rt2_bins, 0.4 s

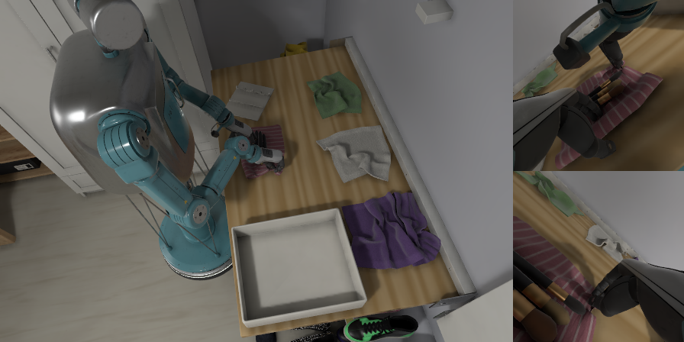R 419 -70 795, 10 1 -100, 99 -12 9, 0, tips 16 42 123, 17 54 124, 3 44 124. L 308 57 802, -18 -9 -98, -98 7 17, 50, tips 15 -14 124, 21 -79 125, 4 -80 125. Base. Camera 328 -798 1915, 1 55 -84, 98 -18 -11

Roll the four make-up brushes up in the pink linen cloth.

0 128 128 128 128 128 128 255 128 128 128 128 128 128 128 128 128 123 128 128 130 127 126 121 128 128 128 128 128 128 128 128 128 128 128 128
